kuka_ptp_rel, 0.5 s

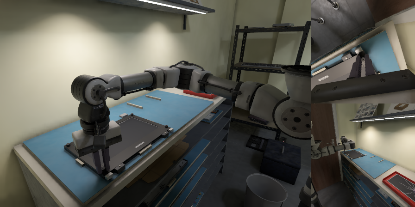R joints 19 96 -85 100 -83 94 -76, 676 267 42, 0 0 -100, 38 92 0, 11. Torso joints 576. Base. Camera 345 513 376, 49 -79 -36, -85 -52 -2

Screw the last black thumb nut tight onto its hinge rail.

PTP_REL {A1 0.11, A2 2.51, A3 -2.08, A4 -0.06, A5 2.12, A6 -2.38, A7 63.99}
GRIP(7.4)
